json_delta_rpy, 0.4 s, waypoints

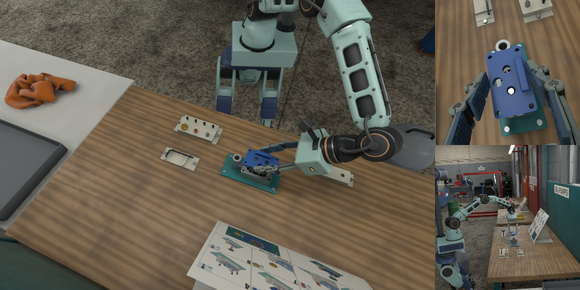R 591 -8 121, -23 -64 -73, -94 33 1, 57. Base. Camera 888 -139 681, -52 -1 -85, -4 100 1

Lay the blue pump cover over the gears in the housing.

{"arm": {"position": {"x": 0.6, "y": -1.0, "z": -9.1}, "rotation": {"roll": -0.1, "pitch": 0.0, "yaw": 0.0}, "grip": 0.34}}
